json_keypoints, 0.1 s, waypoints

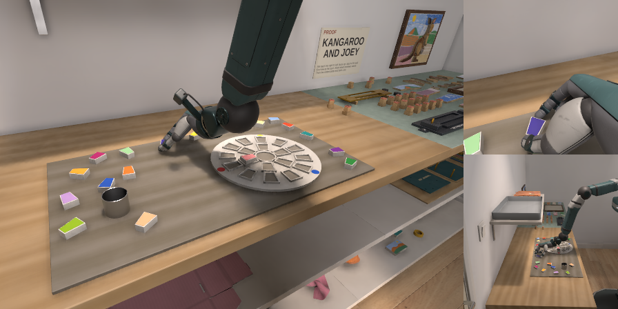R 717 172 22, 41 62 -67, 84 -54 2, 17, tips 15 24 124, 15 67 125, 6 44 69. Base. Camera 134 352 318, 74 -46 -48, -51 -86 4
{"arm": {"points": [667.0, 97.3, 102.6, 701.1, 181.4, 22.0, 732.1, 161.7, 22.9], "thumb": [15.4, 23.6, 124.3], "index": [15.5, 67.1, 125.4], "middle": [6.5, 43.6, 68.7]}, "base": [0.0, 0.0, 0.000]}

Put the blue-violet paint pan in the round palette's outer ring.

{"arm": {"points": [666.9, 97.8, 109.8, 700.2, 182.2, 28.9, 733.1, 161.2, 30.0], "thumb": [15.5, 22.5, 124.2], "index": [15.5, 68.1, 125.3], "middle": [6.5, 43.7, 69.2]}, "base": [-0.2, 0.0, 0.000]}
